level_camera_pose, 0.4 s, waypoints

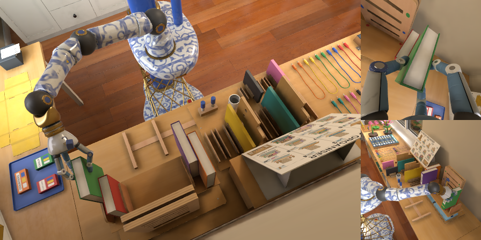R -397 758 175, 30 65 -70, -91 -2 -42, 30, tips 0 -35 146, 13 10 143, -14 10 143. Base. Camera 1129, -8 90 42, 100 9 0
R401689294530565430409498458030t500500500i500500500m500500500 B500500500

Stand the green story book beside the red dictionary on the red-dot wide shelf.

R401691294531565431409499458015t500528488i502483496m499484496
